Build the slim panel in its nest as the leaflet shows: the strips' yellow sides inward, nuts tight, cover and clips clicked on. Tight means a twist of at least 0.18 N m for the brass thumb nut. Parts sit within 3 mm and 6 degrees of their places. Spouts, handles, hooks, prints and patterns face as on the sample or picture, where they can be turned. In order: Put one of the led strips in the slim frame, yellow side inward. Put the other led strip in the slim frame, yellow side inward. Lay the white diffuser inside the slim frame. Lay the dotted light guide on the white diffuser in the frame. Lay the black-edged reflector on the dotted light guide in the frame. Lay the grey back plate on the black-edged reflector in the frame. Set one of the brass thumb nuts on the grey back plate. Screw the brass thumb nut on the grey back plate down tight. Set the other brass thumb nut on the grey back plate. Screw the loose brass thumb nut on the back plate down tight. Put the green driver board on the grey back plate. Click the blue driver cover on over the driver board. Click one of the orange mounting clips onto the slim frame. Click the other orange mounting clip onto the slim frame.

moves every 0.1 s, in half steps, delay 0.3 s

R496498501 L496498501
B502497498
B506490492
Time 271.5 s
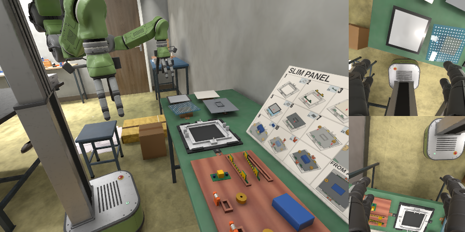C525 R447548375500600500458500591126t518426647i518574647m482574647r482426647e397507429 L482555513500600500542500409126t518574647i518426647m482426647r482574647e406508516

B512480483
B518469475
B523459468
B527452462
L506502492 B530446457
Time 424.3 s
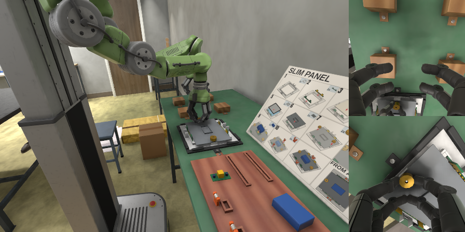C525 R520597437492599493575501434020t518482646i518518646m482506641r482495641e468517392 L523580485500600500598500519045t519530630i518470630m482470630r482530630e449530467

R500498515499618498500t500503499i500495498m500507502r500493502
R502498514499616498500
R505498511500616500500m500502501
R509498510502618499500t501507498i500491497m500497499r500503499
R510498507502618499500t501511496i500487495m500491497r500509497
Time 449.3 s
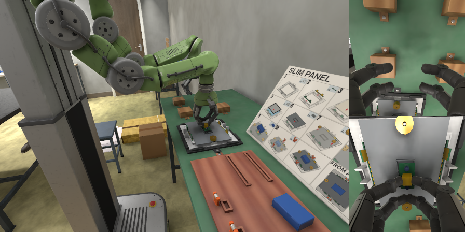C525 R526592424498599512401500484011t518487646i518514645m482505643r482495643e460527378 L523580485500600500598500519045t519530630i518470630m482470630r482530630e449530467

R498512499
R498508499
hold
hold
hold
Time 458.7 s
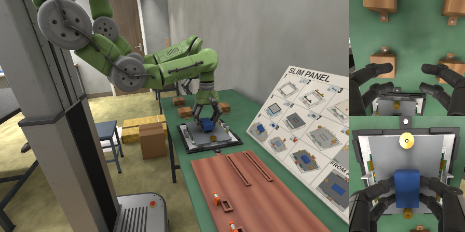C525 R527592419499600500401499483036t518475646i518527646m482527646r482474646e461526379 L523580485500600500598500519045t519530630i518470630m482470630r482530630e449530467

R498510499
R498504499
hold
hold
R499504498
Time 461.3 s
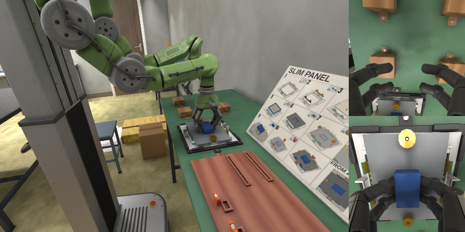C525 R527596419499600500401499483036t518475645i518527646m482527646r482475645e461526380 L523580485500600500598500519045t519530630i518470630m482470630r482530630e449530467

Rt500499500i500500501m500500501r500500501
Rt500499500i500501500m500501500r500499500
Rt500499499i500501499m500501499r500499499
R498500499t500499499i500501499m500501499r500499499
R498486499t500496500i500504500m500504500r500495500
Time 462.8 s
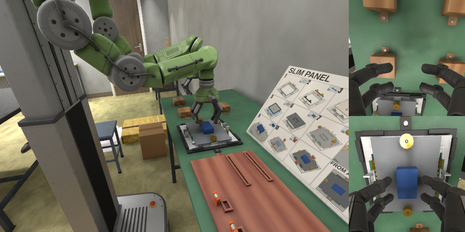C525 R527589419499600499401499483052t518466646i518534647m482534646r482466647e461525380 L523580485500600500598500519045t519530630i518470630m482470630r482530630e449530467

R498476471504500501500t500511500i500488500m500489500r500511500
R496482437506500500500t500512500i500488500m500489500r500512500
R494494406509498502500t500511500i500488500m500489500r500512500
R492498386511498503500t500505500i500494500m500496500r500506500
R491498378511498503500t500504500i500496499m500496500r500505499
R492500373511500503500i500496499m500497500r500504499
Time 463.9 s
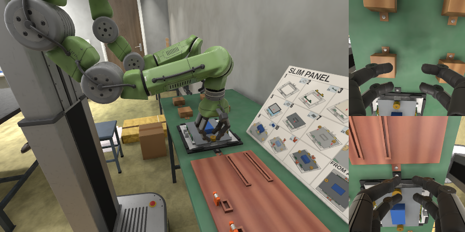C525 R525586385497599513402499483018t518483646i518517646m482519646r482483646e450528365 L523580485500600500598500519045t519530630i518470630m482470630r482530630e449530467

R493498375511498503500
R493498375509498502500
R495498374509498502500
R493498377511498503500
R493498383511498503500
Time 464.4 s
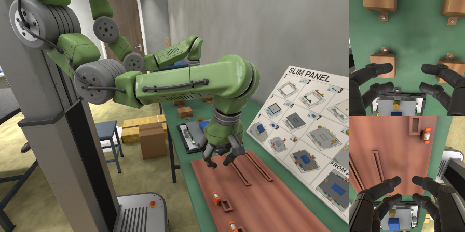C525 R523586349495597526402500481018t518483647i518517646m482518646r482482646e453525358 L523580485500600500598500519045t519530630i518470630m482470630r482530630e449531467

R493500396509500502500
R494512431504500501500
R496524466
R499518488
hold
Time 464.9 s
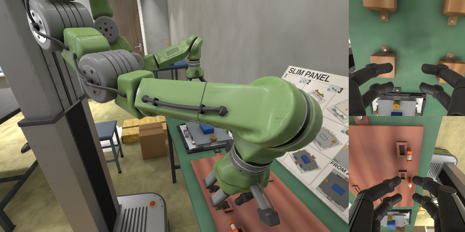C525 R522586318493593536402500480019t518483647i518517646m482518646r482482646e465519342 L523580485500600500598500519045t519530630i518470630m482470630r482530630e449531467

R499498502500500500500
hold
hold
R499506502e499512502 Le504510501
R499512504498502499500
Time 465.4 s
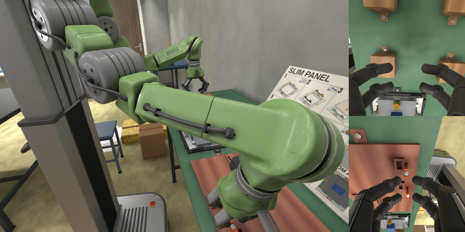C525 R522589313493593537402500480019t518483647i518517646m482518646r482482646e467518338 L523580485500600500598500519045t519530630i518470630m482470630r482530630e449531467

R497518505
R499520502
R497522503
R498514501
R498508501
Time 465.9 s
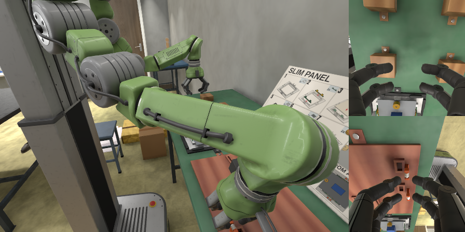C525 R522591314493593536402500481019t518483647i518517646m482518646r482482646e467520339 L523580485500600500598500519045t519530630i518470630m482470630r482530630e449532467

hold
hold
hold
hold
hold
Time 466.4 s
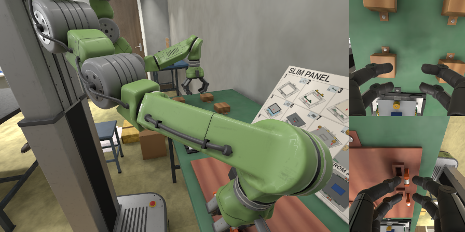C525 R522596314493593536402500481019t518483647i518517646m482518646r482482646e467521338 L523580485500600500598500519045t519530630i518470630m482470630r482530630e449532467

R497498503
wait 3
Rt500505500i500496500m500495500r500504500
hold
Rt500506500i500496500m500495500r500504500
Rt500505500i500496500m500495500r500504500
Rt500505500i500496500m500495500r500504500
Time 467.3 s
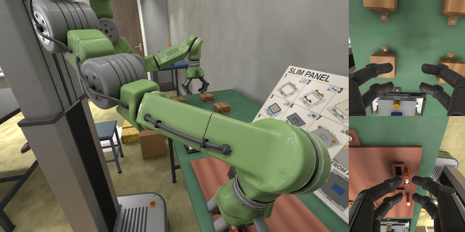C525 R522596314493593536402500481015t518485647i518516646m482516647r482484646e467521338 L523580485500600500598500519045t519530630i518470630m482470630r482530630e449532467

Rt500501500i500498500m500495500r500504500
Ri500501500m500495500r500504500
Rm500495500r500504500
Rr500504500
Rr500505501
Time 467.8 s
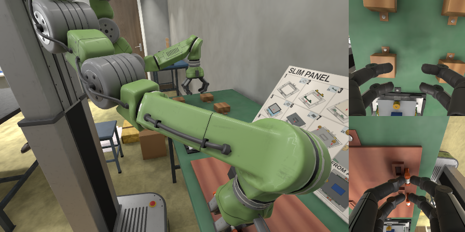C525 R522596314493593536402500481007t518490647i518513647m482509647r482490646e467521338 L523580485500600500598500519045t519530630i518470630m482470630r482530630e449532467

Rt500508497i500489496m500490495r500509496
R498494501t500520489i500471485m500473483r500526484
R498480501t500530481i500458472m500459468r500539469
R499464504t500532478i500457468m500458464r500541466
R503450524i500457468m500458465
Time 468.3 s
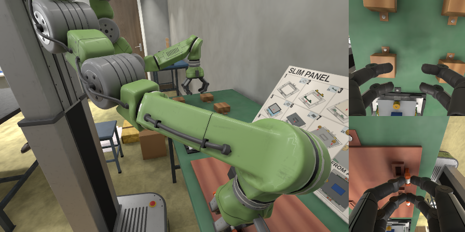C525 R522596314493593536402500481007t518491647i518513647m482506647r482493647e467521338 L523580485500600500598500519045t519530630i518470630m482470630r482530630e449532467

R511444551r500540467
R518460582
R522482606t501530480
R525494616501502502500
R528496617
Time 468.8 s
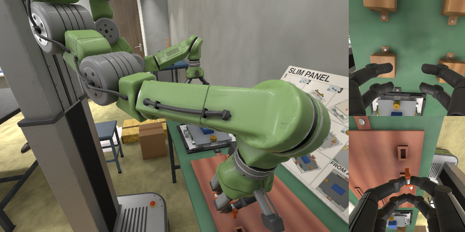C525 R523586319494593536402501481002t518493645i518512646m482504645r482495645e465520342 L523580485500600500598500519045t519530630i518470630m482470630r482530630e449532467

R525496616502502499500
R523496616
R525496616
R525494616502502499500
R527494615
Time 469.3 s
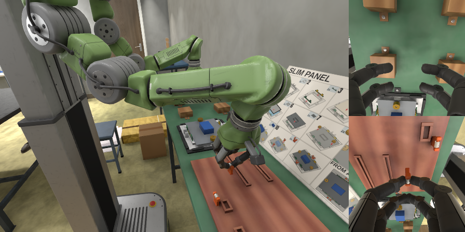C525 R531583351493593535402500482002t519493646i518512646m482504645r482495645e462524353 L523580485500600500598500519045t519530630i518470630m482470630r482530630e449532467

R527494615
R525496616
R525496616501502498500
R527494615
R527494615502502499500
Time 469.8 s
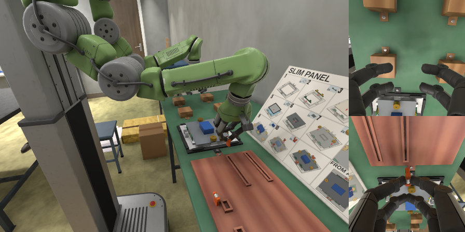C525 R538582382493593535402499483002t519493646i518511646m482504645r482495645e464525362 L523580485500600500598500519045t519530630i518470630m482470630r482530630e449532467

R527494615502502499500
R526496609
R520502582e533496534 Le502498501
R513508552
R508510533
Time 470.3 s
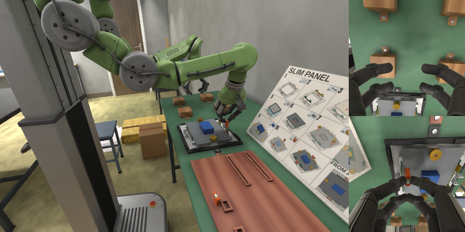C525 R544582410494593536401499484002t519493646i518511646m482504645r482495645e473523372 L523580485500600500598500519045t519530630i518470630m482470630r482530630e449532467

R505506524
hold
hold
R498498499500502500500
hold
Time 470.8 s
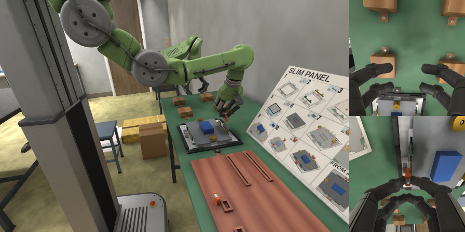C525 R548584425494593536401500484002t519493646i518511646m482504645r482495645e478522378 L523580485500600500598500519045t519530630i518470630m482470630r482530630e449532467

Rt499530480i501457468
Ri501457468
Ri501457468
R499500496i501457468
Ri501457468
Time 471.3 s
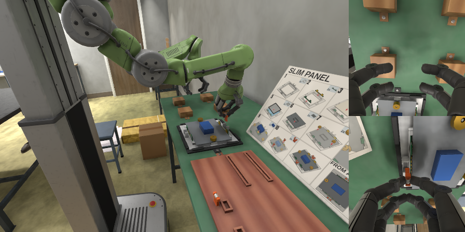C525 R548583426494593536401500485002t519493646i518511646m482504645r482495645e478523378 L523580485500600500598500519045t519530630i518470630m482470630r482530630e449532467

R499498496i501457468
Ri501457468
Ri501457468
Ri501457468
Ri501457468
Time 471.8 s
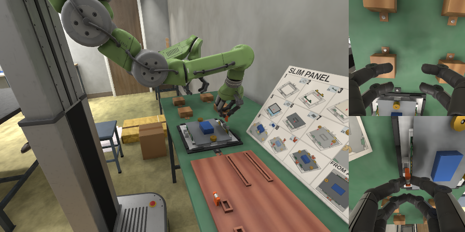C525 R548584425494593536401500485002t518493646i518511646m482504645r482495645e478523378 L523580485500600500598500519045t519530630i518470630m482470630r482530630e449532467

R498498499i501457468 L498496499
Ri501457468e502528499 Le507510502
Ri501457468e502538501
Ri501457468e502534501 Le509522502
R500494500i501457467e507528502 Le511520503
Ri501457467e507532502 Le511524503
Ri501457468e507534502 Le513526502
Re509534502 Le513524502
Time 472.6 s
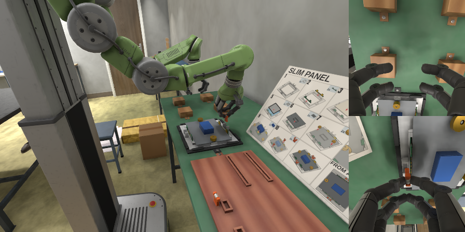C525 R548584425495593536401500485002t518493646i518511646m482504645r482495645e478529378 L523580485500600500598500519045t519530630i518470630m482470630r482530630e450535467

Re509534502 Le513522502
Re509532504 Le511520503
Re509528504 L500498500e511516503
Re509524504 Le509512502
Re509520502 Le507508502
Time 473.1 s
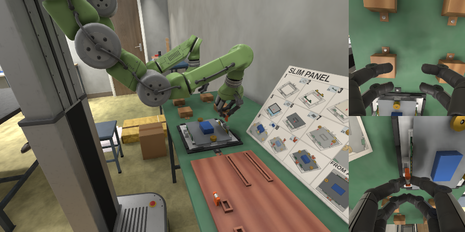C525 R548583425495593536401500485002t518493646i518511646m482504645r482495645e479538378 L523580485500600500598500519045t519530630i518470630m482470630r482530630e451542468

R498500499e507516502 L498500499e506506500
Re504510501 Le507504502
Re504504501 Le504502501
hold
hold
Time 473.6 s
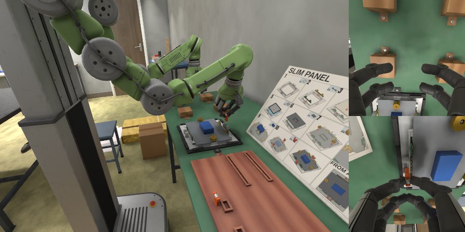C525 R548583425494593536401500485002t518493646i518511646m482504645r482495645e481545379 L523580485500600500598500519045t519530630i518470630m482470630r482530630e453545468

R501510504501500502500
R502520508502500506500
R503522510502500506500
R504518507503500503500
R501512504
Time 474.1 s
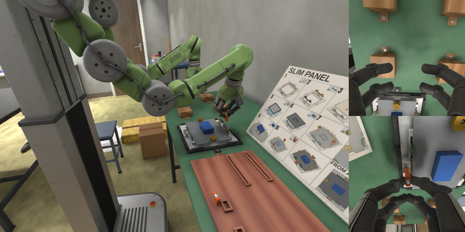C525 R548584425494593536401500485002t518493646i518511646m482504645r482495645e481545379 L523580485500600500598500519045t519530630i518470630m482470630r482530630e453545468

hold
hold
hold
R498506499500502500500
R498514501501502502500
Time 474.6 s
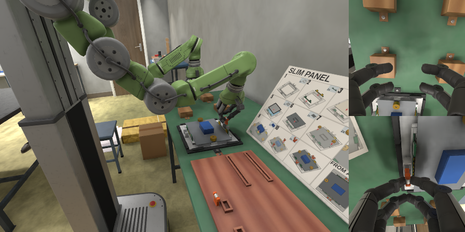C525 R549588427491592538401496484002t518493646i518511646m482504645r482495645e483545380 L523580485500600500598500519045t519530630i518470630m482470630r482530630e453545468

R498520499
R499518498
R498518499
R498516499
R498512499
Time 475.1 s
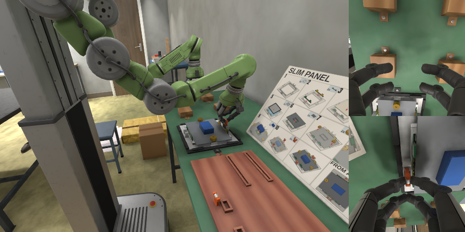C525 R549591427490592538401496485002t518493646i518511646m482504645r482495645e483545379 L523580485500600500598500519045t519530630i518470630m482470630r482530630e453545468

R498508499
hold
hold
hold
R499504498
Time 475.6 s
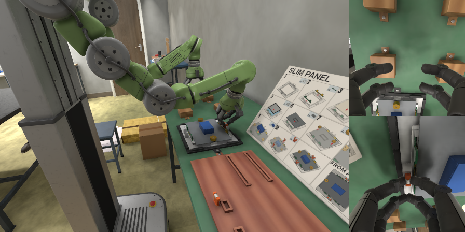C525 R549595427490592538401496485002t518493646i518511646m482504645r482495645e482545379 L523580485500600500598500519045t519530630i518470630m482470630r482530630e453545468

R499510498
R498514499
R498516499
R498520499
R498524499
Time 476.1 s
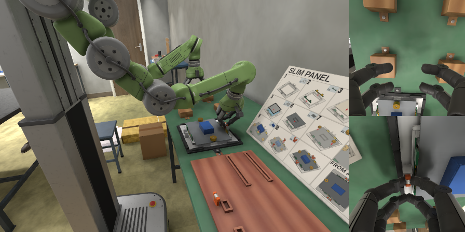C525 R549596427491592538401496485002t518493645i518512646m482504645r482495645e482545379 L523580485500600500598500519045t519530630i518470630m482470630r482530630e453545468

hold
hold
R496514499
R496506499
R496504499
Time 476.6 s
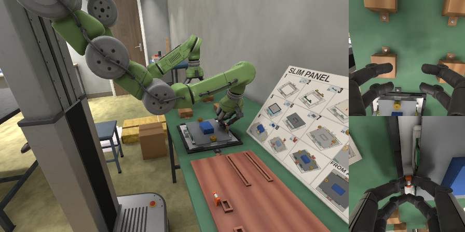C525 R550596427491592538401496486002t518494645i518512645m482504645r482495645e483545379 L523580485500600500598500519045t519530630i518470630m482470630r482530630e453545468

hold
hold
R496500499
R498496499
R498496499
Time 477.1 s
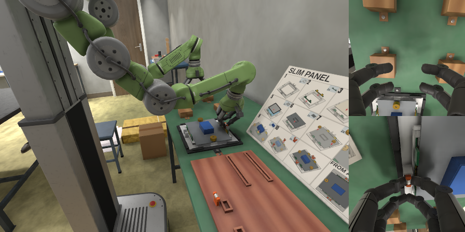C525 R549596427491592537401496486002t518494645i518512645m482504645r482495645e482545379 L523580485500600500598500519045t519530630i518470630m482470630r482530630e453545468

hold
hold
hold
hold
R498498499t500517491i500475488m500476486r500523486
R498500499t500501500i500499500m500499500r500501500
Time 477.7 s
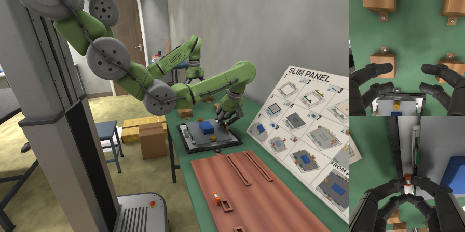C525 R549596427490592538401496485002t518493645i518512645m482504645r482495645e482545379 L523580485500600500598500519045t519530630i518470630m482470630r482530630e453545468

Rt500499500i500501500m500501500r500499500
Rt500499500m500501500r500499500
Rt500499499i500501499m500501499r500499499
R498496499t500498499i500502499m500502499r500499499
R498478499t500493500i500507500m500509500r500493500
R496460493t500492501i500506501m500509501r500492501
R487454464t500495501i500503501
R476462432499498498500i500499501
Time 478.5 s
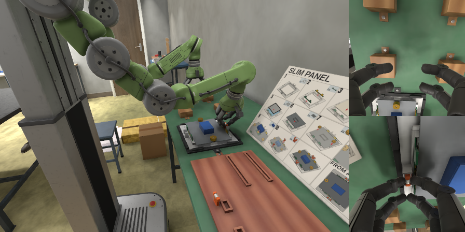C525 R549595427490592538401495485010t518489645i518515645m482508646r482492646e482545379 L523580485500600500598500519045t519530630i518470630m482470630r482530630e453545468

R466476406i500497500m500502500r500498500
R460490391500498500500i500497500
R458498385500496500500
R460500385
R460500385498496501500
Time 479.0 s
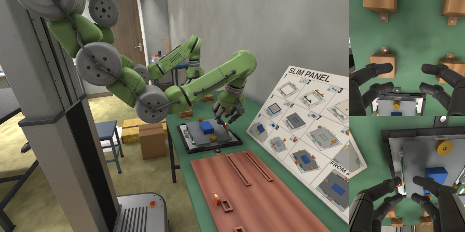C525 R544586412492592538401497485019t518483646i518518646m482516647r482484646e478548374 L523580485500600500598500519045t519530630i518470630m482470630r482530630e453545468

R458500385
R458500385498496499500
R458498385
R458498383
R458498383498496501500
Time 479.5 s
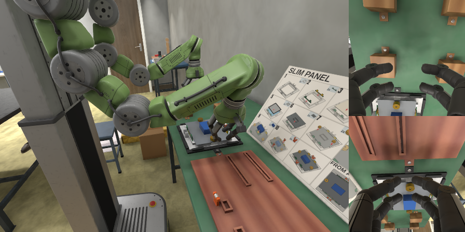C525 R535586385492592538402498483018t518483646i518517646m482517647r482483646e466552363 L523580485500600500598500519045t519530630i518470630m482470630r482530630e453545468

R458498385
R459498387499496498500
R460500393
R464504404
R475514434498498501500
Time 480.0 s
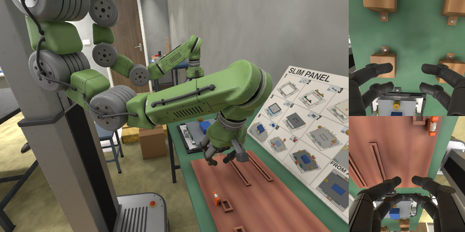C525 R524585355492592537402499480018t518483646i518517646m482517647r482483646e458542356 L523580485500600500598500519045t519530630i518470630m482470630r482530630e453545468

R486524465
R494518487
R499506496
R498500501
Re495456506
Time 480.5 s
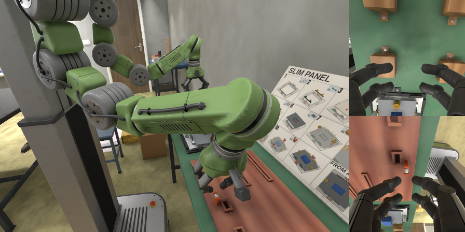C525 R517589334492592538402500479018t518483646i518517646m482517647r482483646e457539351 L523580485500600500598500519045t519530630i518470630m482470630r482530630e453545468

hold
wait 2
R499498502
Re495456506
hold
hold
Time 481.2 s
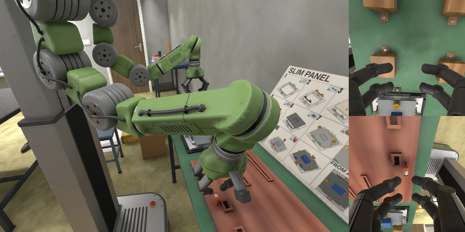C525 R517589334492593537402500479018t518483646i518517646m482517647r482483646e457539350 L523580485500600500598500519045t519530630i518470630m482470630r482530630e453545468

R498512501498500499500
R499526502498498499500e497512503
R499532502
R498526501
R498514501
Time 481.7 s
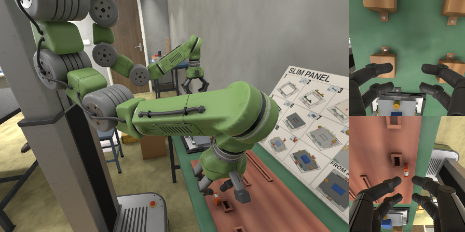C525 R517590334492593536402500479018t518483646i518517646m482517647r482483646e456540351 L523580485500600500598500519045t519530630i518470630m482470630r482530630e453545468

R498504501
R498500501
hold
Rt501502500i500498500m500497500r500502500
Rt501505500i500496500m500495500r500505500
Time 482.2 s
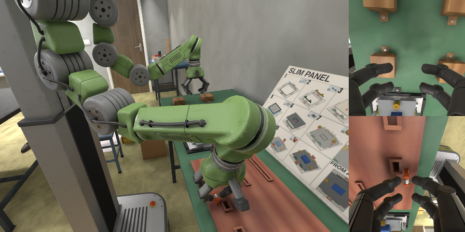C525 R517596334492593536403500478018t518483646i518517646m482517647r482483646e456542351 L523580485500600500598500519045t519530630i518470630m482470630r482530630e453545468

hold
Rt500505500i500496500m500495500r500505500
Rt500505500i500496500m500495500r500505500
Ri500496500m500495500r500505500
Rt500499500i500501500m500495500r500505500
Rm500495500r500505500
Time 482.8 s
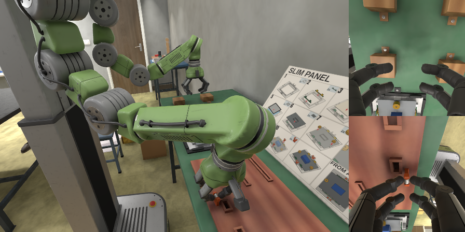C525 R517596334492593536402500478009t519488646i518513646m482512647r482488646e456542351 L523580485500600500598500519045t519530630i518470630m482470630r482530630e453545468

Rt500508497i500489496m500491496r500509496
Rt500522490i500471485m500474484r500526484
Rt500531481i500458471m500461469r500538470
Rt500532478i500456467m500459466r500540466
R498496501
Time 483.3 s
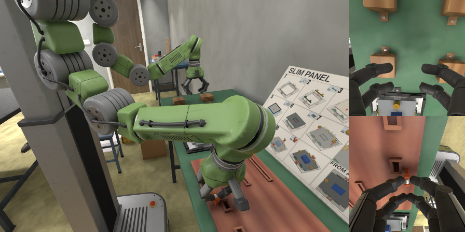C525 R517596334492593536402500478009t519488647i518513647m482507647r482493647e456542351 L523580485500600500598500519045t519530630i518470630m482470630r482530630e453545468

R498482501i500456467r500540468
R499464504t499530480
R500448523
R501442548500502500500
R504458578
